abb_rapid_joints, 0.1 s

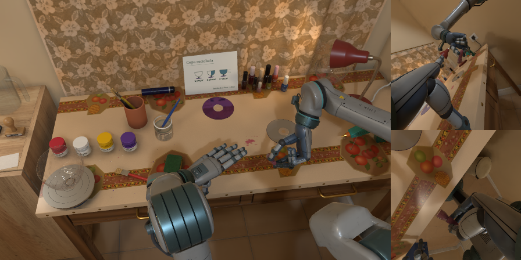R joints 132 29 56 85 124 114 -79, 452 -11 872, -28 83 -49, -43 -56 -71, 8, tips 15 33 123, 22 57 122, 6 55 123, -8 29 64, -17 31 57. L joints 170 6 -19 134 -114 77 14, 444 138 810, 30 -47 -83, -43 71 -56, 93, tips 15 37 105, 27 -151 75, 4 -150 97, -17 -141 93, -38 -121 81. Torso joints 544. Camera -84 227 1654, 65 -1 -76, -4 -100 -2
T_ROB_R: MoveAbsJ [132.2,28.6,55.9,85.0,124.2,113.6,-79.0], vmax, fine, tool0;
T_ROB_R: g_MoveTo 8.4;
T_ROB_R: Set_thumb [14.9,32.8,122.7];
T_ROB_R: Set_index [22.4,57.4,121.8];
T_ROB_R: Set_middle [6.1,55.1,123.0];
T_ROB_R: Set_ring [-7.8,29.0,64.2];
T_ROB_R: Set_little [-16.8,31.4,56.8];
T_ROB_L: MoveAbsJ [169.9,6.3,-18.8,134.2,-114.2,77.1,14.3], vmax, fine, tool0;
T_ROB_L: g_MoveTo 93.1;
T_ROB_L: Set_thumb [14.7,36.9,105.0];
T_ROB_L: Set_index [26.5,-150.7,74.5];
T_ROB_L: Set_middle [4.2,-149.6,97.0];
T_ROB_L: Set_ring [-17.3,-141.3,92.7];
T_ROB_L: Set_little [-38.2,-120.6,80.9];
Set_torso [543.5];

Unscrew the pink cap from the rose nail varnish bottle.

T_ROB_R: MoveAbsJ [128.8,28.0,56.6,80.1,126.9,118.2,-81.7], vmax, fine, tool0;
T_ROB_R: g_MoveTo 0.0;
T_ROB_R: Set_thumb [15.0,52.5,115.0];
T_ROB_R: Set_index [21.6,50.5,119.5];
T_ROB_R: Set_middle [5.3,43.8,117.3];
T_ROB_R: Set_ring [-8.7,28.8,63.5];
T_ROB_R: Set_little [-16.1,31.3,58.0];
T_ROB_L: MoveAbsJ [169.8,6.4,-18.8,134.1,-114.3,77.1,14.2], vmax, fine, tool0;
T_ROB_L: Set_thumb [13.8,37.0,105.2];
T_ROB_L: Set_index [26.4,-150.9,75.1];
T_ROB_L: Set_ring [-17.2,-140.6,93.4];
T_ROB_L: Set_little [-38.3,-120.4,81.3];
